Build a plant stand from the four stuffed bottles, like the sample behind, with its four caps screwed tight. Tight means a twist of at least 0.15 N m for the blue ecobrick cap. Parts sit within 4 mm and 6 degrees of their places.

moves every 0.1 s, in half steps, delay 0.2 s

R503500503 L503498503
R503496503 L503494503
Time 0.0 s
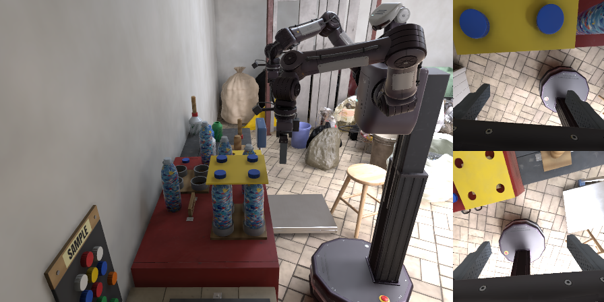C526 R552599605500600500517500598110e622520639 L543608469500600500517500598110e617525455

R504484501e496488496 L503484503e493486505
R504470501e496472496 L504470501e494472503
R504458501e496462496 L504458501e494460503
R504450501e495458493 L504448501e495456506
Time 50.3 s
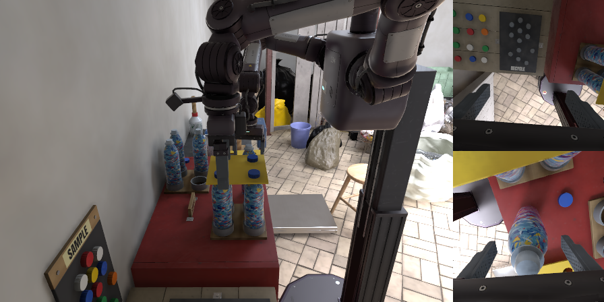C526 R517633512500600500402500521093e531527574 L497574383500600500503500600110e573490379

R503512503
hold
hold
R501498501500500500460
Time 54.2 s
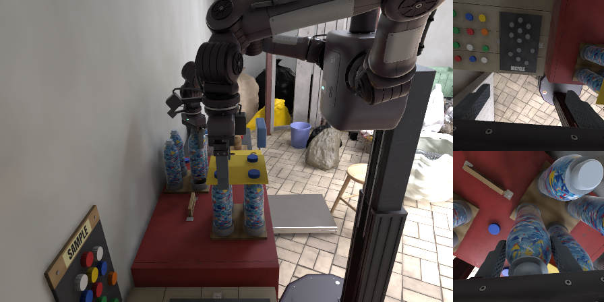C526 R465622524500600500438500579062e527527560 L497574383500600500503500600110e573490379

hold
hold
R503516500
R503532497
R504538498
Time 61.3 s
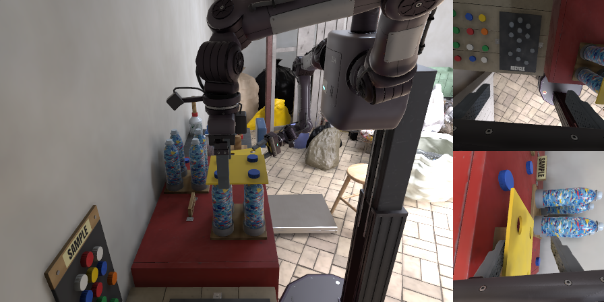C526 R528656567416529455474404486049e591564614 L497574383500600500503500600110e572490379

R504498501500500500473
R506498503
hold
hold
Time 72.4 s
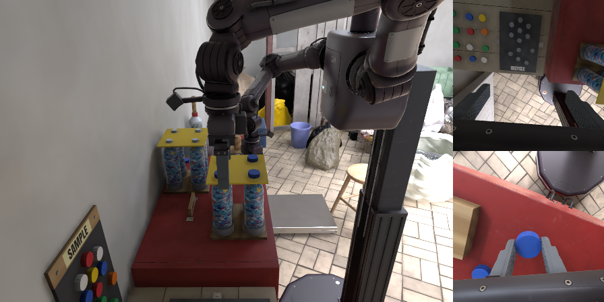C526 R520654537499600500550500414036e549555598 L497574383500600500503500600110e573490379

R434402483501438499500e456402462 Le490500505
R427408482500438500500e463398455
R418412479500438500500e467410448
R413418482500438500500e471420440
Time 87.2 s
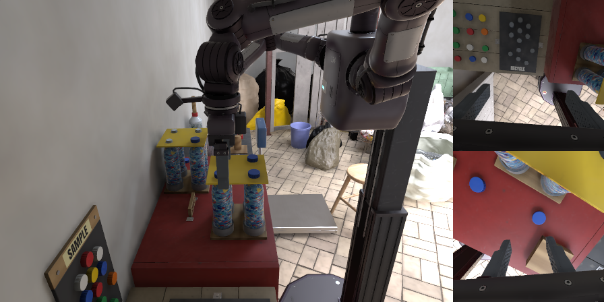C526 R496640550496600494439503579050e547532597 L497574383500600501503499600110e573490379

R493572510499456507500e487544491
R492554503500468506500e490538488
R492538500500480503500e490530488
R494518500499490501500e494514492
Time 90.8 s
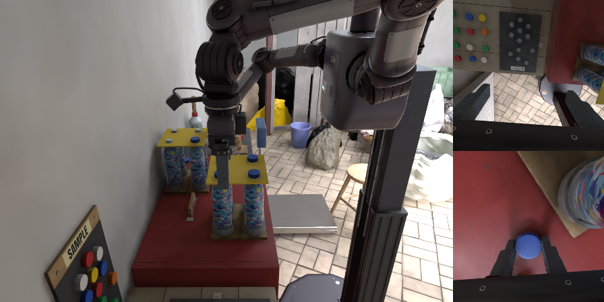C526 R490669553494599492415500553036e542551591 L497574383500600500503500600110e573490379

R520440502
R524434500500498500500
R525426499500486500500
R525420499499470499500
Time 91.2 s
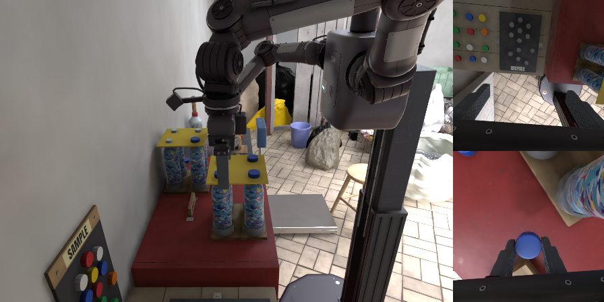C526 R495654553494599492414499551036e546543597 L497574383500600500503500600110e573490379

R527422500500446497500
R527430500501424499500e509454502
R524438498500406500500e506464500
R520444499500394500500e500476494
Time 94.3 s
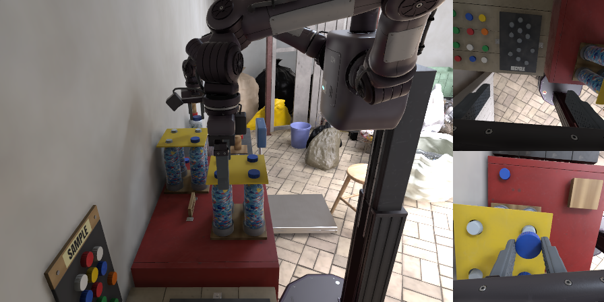C526 R465603550499599510599500514036e535510568 L497574383500600500503500600110e573490379

R504528504
R504536504e487532502
R503538503e487538505
R503534503
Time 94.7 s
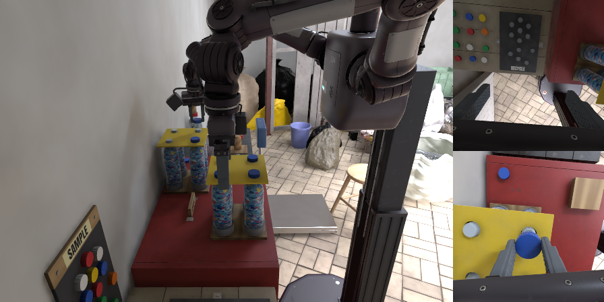C526 R465609550499599510599500514036e533513569 L497574383500600501503499600110e573490379

R503528503
R504520501
R504514501499504501500
R504512501499524501500
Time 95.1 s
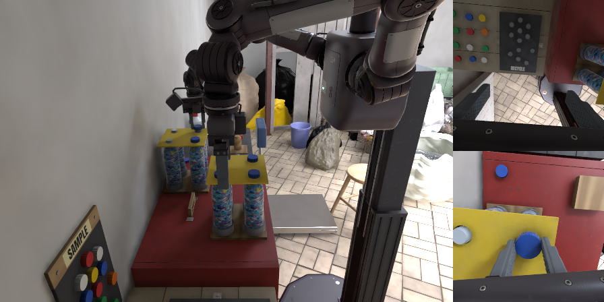C526 R465615550499599510599500514036e532517569 L497574383500600500503500600110e573490379

R503510503500548500500
R503510503500578500500
R503510503500602500500
R503510503500610500500
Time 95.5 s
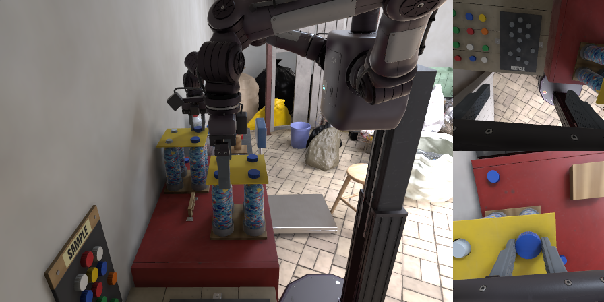C526 R465615550502599510598500479036e530521568 L497574383500600501503499600110e573490379

R503510503500612500500e487530482
R504510501500614500500e491522486
R504510501500612500500e494516492
R503510503500612500500e497512497
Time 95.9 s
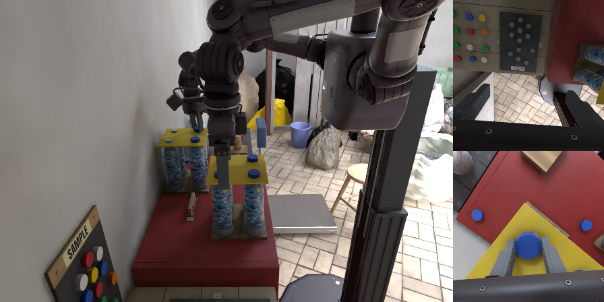C526 R465615550509599505549500413036e529526566 L497574383500600500503500600110e573490379

R503510503500612500500e500516508
R503510503500614500500e504514517
R503510503500614500500e507510522
R506510503500612500500e510510528
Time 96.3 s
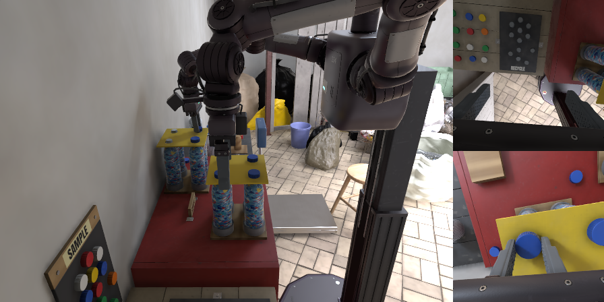C526 R465616550509600497468500405036e529527569 L497574383500600501503499600110e573490379

R506510503500612500500e511516532
R504510501499614499500e514524538
R504510501499614499500e513528533
R504510501500612500500e514526532
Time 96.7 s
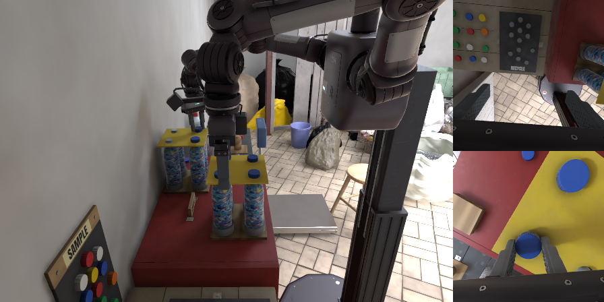C526 R465616550502599490404500472036e533529577 L497574383500600501503499600110e573490379

R506510503500612500500e514526529
R506510503499612499500e512514522
R504510501499614499500e508504512
R504510501499614499500e505500507
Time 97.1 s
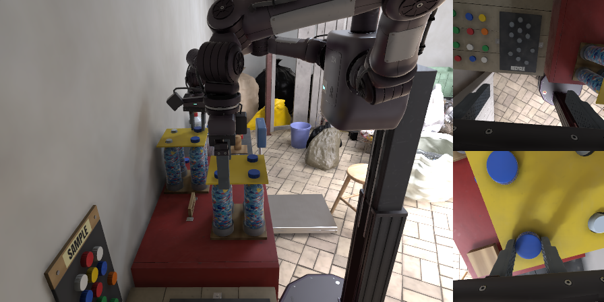C526 R465616550494599491415500553036e536533584 L497574383500600501503499600110e573490379

R504510501499612499500e500490497
R504510501500612500500e495488490
R504510501500614500500e491490483
R504510501499614499500e488500481
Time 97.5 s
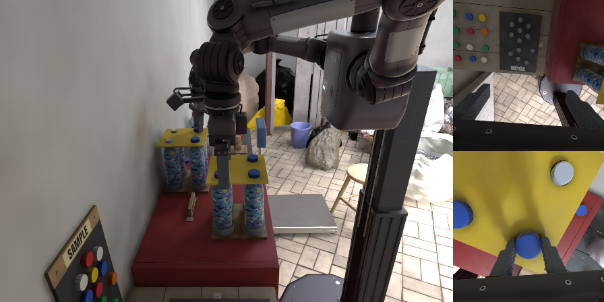C526 R465616550490599498473500596036e537530585 L497574383500600500503500600110e573490379

R504510501499608499500e485510478
R504510501500588500500e488516484
R504510501500562500500e489514485
R504510501500532500500
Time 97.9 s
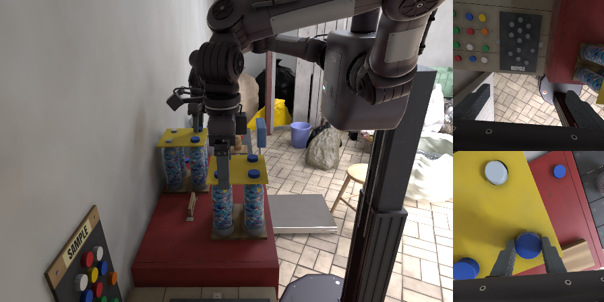C526 R465616550491599505548500588036e535530581 L497574383500600500503500600110e573490379

hold
hold
R504504501
R504498501499502499511e500494497
R503498503e500494497
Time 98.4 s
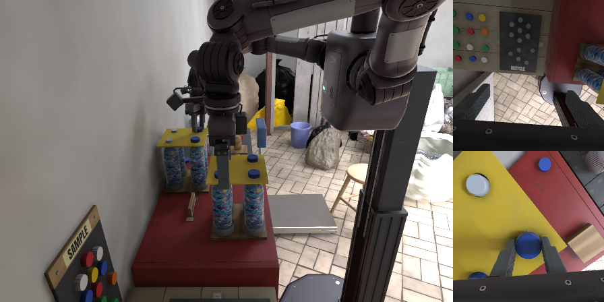C526 R465616550492599507560500580036e534531580 L497574383500600500503500600110e573491379

Re498498496
hold
R504496501
hold
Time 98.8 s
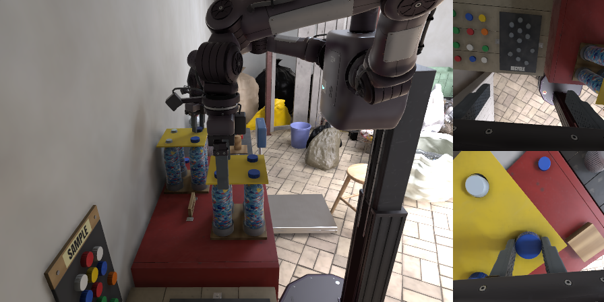C526 R465616550492600506560500580045e534530581 L497574383500600500503500600110e573490379

R503498503500494500500
R503500503497468497500
R503502503494440492500
R504502501495416487500e488490475
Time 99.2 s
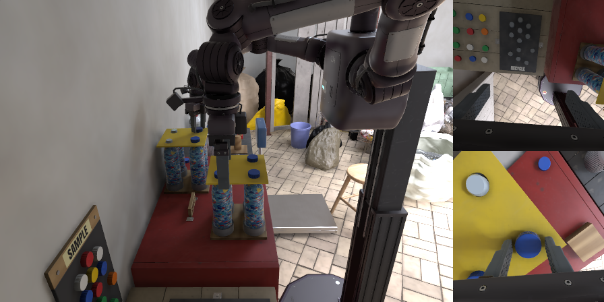C526 R465616550492600506556500583047e534529581 L497574383500600500503500600110e573490379

R503500500498400487500
R501498501498396493500
R504498501500394497500e493480478
R504498501500394500500
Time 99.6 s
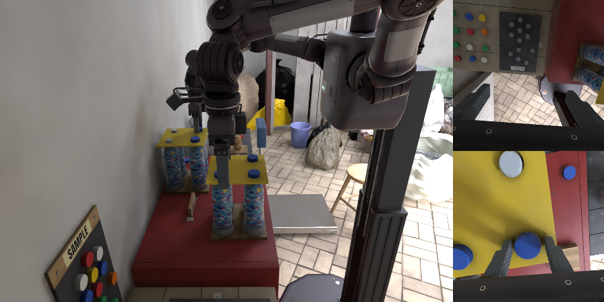C526 R465616550499600500494500600047e533527577 L497574383500600500503500600110e573490379

R504498501500394500500
R503500503500394500500
R503500503500394500500
R503500503500394500500e497500492
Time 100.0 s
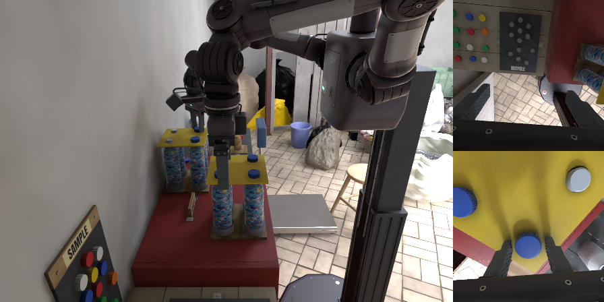C526 R465616550500600500418500557047e533522575 L497574383500600500503500600110e573490379

R503498500499396501500e497506497
R504500501499396501500e496506496
R503498503501394501500e495506493
R503498503501394501500
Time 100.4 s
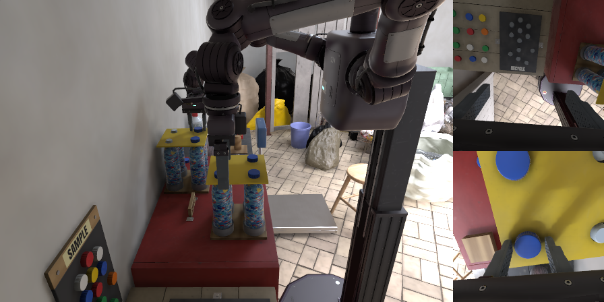C526 R465616550500600499400500490047e533521575 L497574383500600500503500600110e573490379

R504498501500394500500e495504493
R504498501500394500500e494508495
R503502503500394500500
R503500503500394500500e495506493
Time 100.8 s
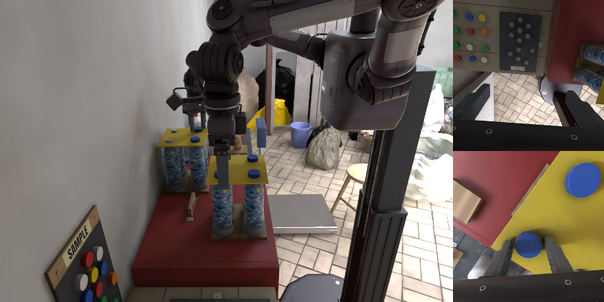C526 R465616550500600500438500421047e533521575 L497574383500600500503500600110e573490379

R503498500500394500500e496512496
R504500501500394500500
R503498503500398500500e495504493
R503496503500414500500
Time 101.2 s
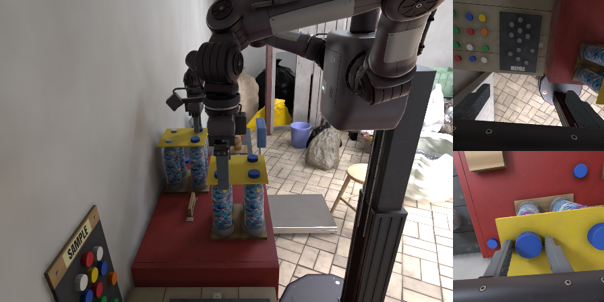C526 R465616550500600500514500401047e533521574 L497574383500600500503500600110e573491379

R504500504500434500475
R504500501500462500500e495506493
hold
hold
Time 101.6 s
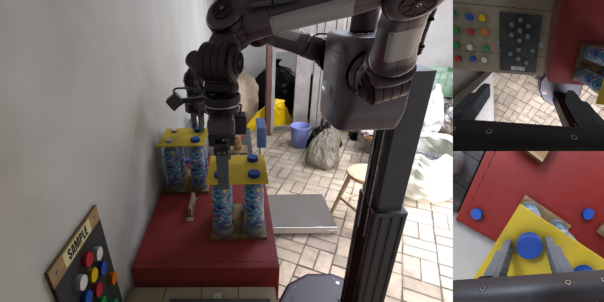C526 R465616551500600500566500425047e533521574 L497574383500600500503500600110e573490379

hold
hold
R503500503
R503506503
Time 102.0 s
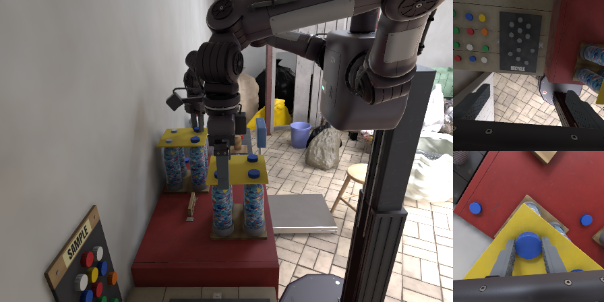C526 R465616550500600500568500426036e533521574 L497574383500600500503500600110e573490379

R503514503500504500500
R503514503500524500500
R503514503499548499500
R503514503499576499500
R503516503500598500500
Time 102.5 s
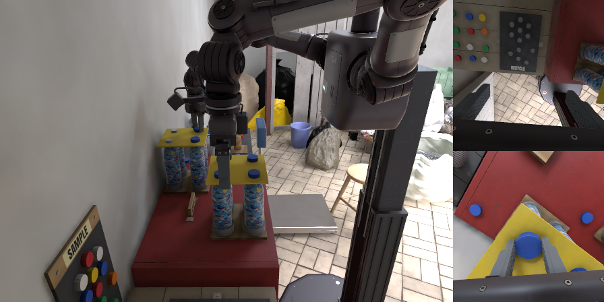C526 R465616550500600500553500415036e532523574 L498574383500600501503499600110e573490379

R503516503499608501500
R503516503499612501500
R503516503500612500500e497518500
R503516503499612499500e497504494
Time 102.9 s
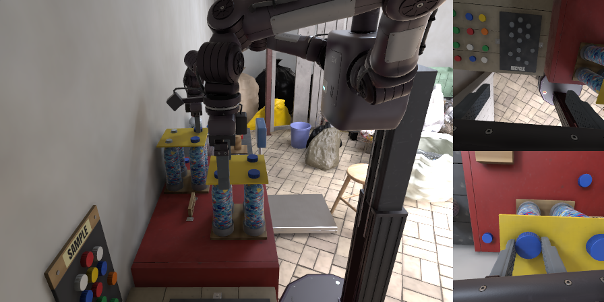C526 R465616550500600500489500401036e532528576 L497574383500600501503499600110e573490379

R503516503499610499500e497506494
R503516503500610500500e499510499
R503516503499612501500e497512500
R503516503499612501500e499504499
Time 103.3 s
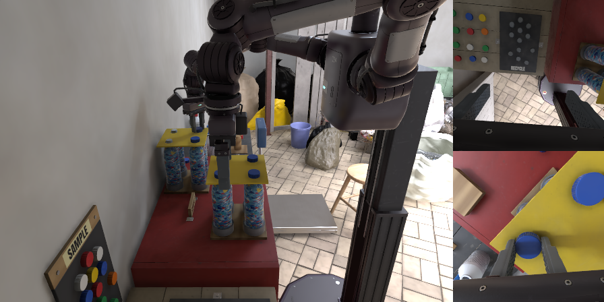C526 R465616550500600500419500441036e532528576 L497574383500600501503499600110e572491379

R503516503500610500500e499510499
R503516503500610500500e497510497
R503516503499612501500e497504497
R503516503499612501500e497506497
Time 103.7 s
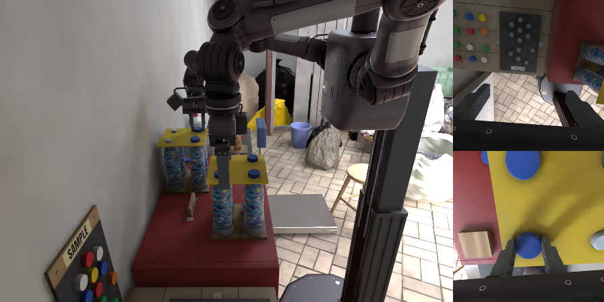C526 R465616550500600500402500520036e532528576 L497574383500600501503499600110e572490379

R503516503500610500500e497512497
R503516503500610500500e499516501
R504516504500612500500e496510496
R504516504500608500500e497508497
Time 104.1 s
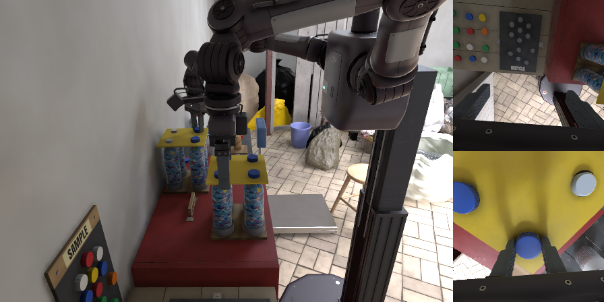C526 R465616550500600500449500586036e532528576 L497574383500600501503499600110e573490379

R504514504500586500500e497506497
R504514504500560500500e496508496
R503514503500532500500e495506493
hold
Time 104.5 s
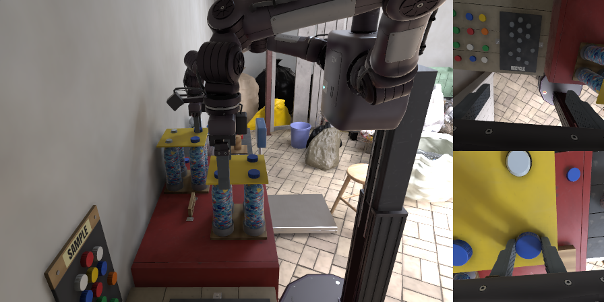C526 R465617550500600500517500599036e532528577 L497574383500600501503499600110e573490379

hold
R503514503500504500500
hold
hold
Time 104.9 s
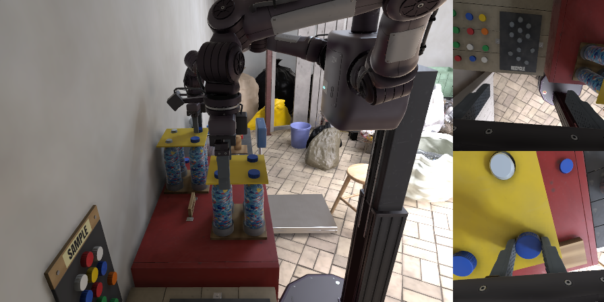C526 R465617550500600500525500597036e532527576 L497574383500600501503499600110e573490379

R503506503
R503498503500502500512
hold
hold
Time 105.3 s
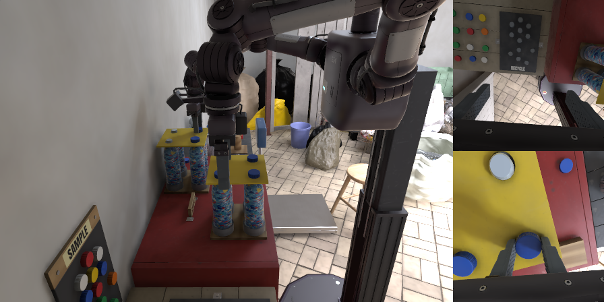C526 R465617550500600500525500597036e533527577 L497574383500600500503500600110e573491379

hold
R506494503500502500500
R504482501
R506470500500498500500
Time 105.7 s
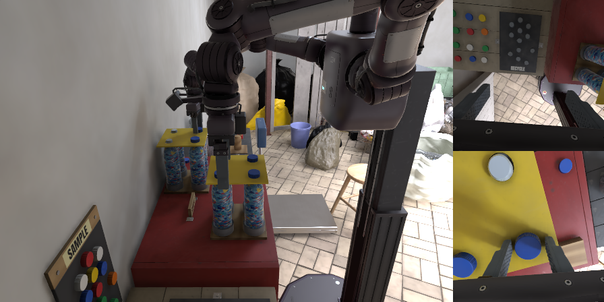C526 R465616551500600500526500597048e533527577 L497574383500600500503500600110e573490379

R512464492500488500500e501472490
R525466485500476500500e507464495
R545474466500454500500e512470505
R569490446500434500500e513480512
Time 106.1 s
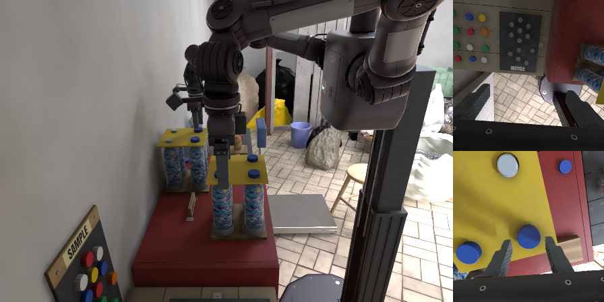C526 R467609549499600500517500599048e535521578 L497574383500600500503500600110e573490379

R581508433500424500500e510484507
R585524423500420500500e501490496
R579540420500418500500
R569552419500418500500
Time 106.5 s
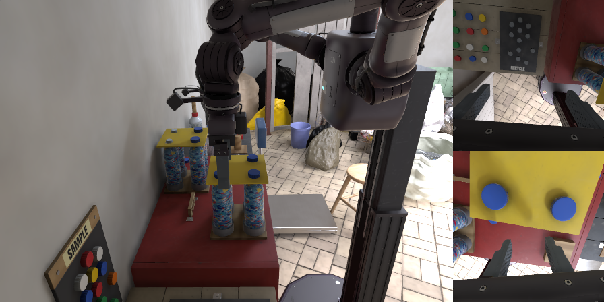C526 R483610534499600500462500593048e538517580 L497574383500600500503500600110e573491379

R558568423500418497500
R548580427499418499500e465524443
R536590435500418500500
R520596445499418501500
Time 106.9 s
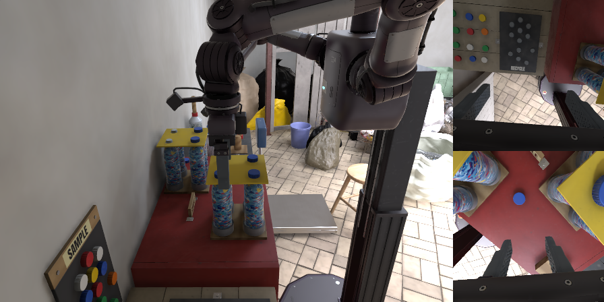C526 R496625517500600500415500552048e532520572 L497574383500600500503500600110e573490379

R503598464499424501500
R488592484499434501500e478560458
R483578495500454500500e485564470
R483566501500474500500e489562482
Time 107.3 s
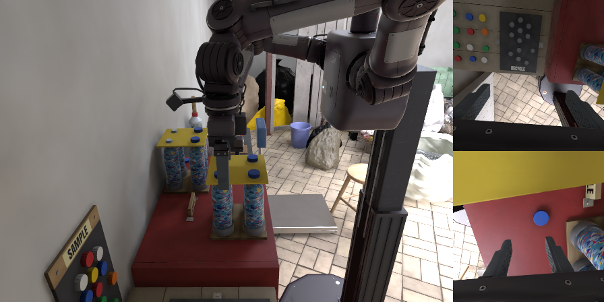C526 R497646508500600500400500498048e526531560 L497574383500600501503499600110e573490379

R486548503499490501500e497550489
R492534503
R496516502
hold
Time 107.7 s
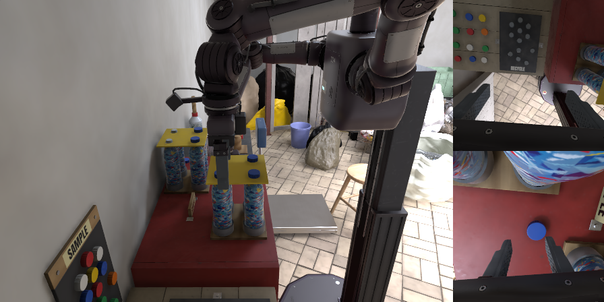C526 R493658508500600500401500486048e525541557 L497574383500600500503500600110e573490379

hold
R503498503500500500500
R502502504
R496516504
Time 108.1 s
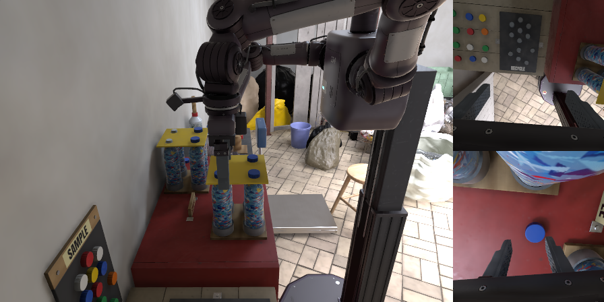C526 R493659507500600500401500486048e525542557 L497574383500600501503499600110e573490379

R492532503
R487542502
R487544502e502548483
R494536503e502544489
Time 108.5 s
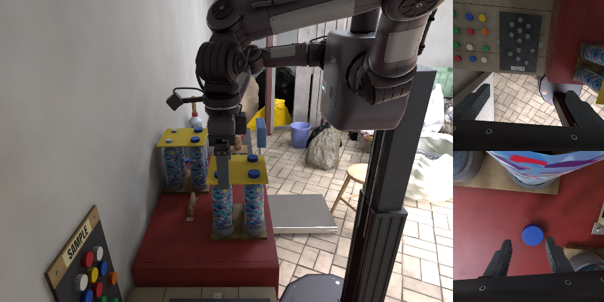C526 R491666508500600500401500486048e524547554 L497574383500600500503500600110e573490379

R502524504
R503514503
R503510503
R503506500
